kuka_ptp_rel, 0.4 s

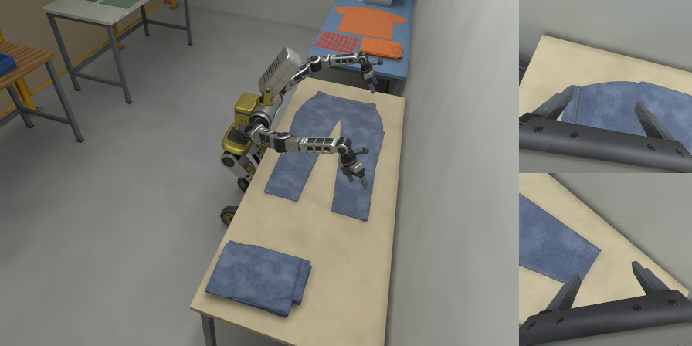R joints 125 41 -115 39 -75 78 -53, 625 -459 1030, 52 -8 -85, 63 -65 44, 91. L joints 124 47 -113 50 -74 72 -1, 626 445 1005, 56 -1 -83, -1 -100 0, 110. Torso joints 226. Base. Camera 482 -1662 2205, -18 67 -72, 95 30 4

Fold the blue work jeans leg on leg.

R: PTP_REL {A1 0.01, A2 0.06, A3 -3.94, A4 2.99, A5 3.53, A6 -3.75, A7 17.02}
R: GRIP(88.0)
L: PTP_REL {A1 -0.06, A2 0.04, A3 -0.01, A4 0.06, A5 -0.01, A6 -0.07, A7 0.02}
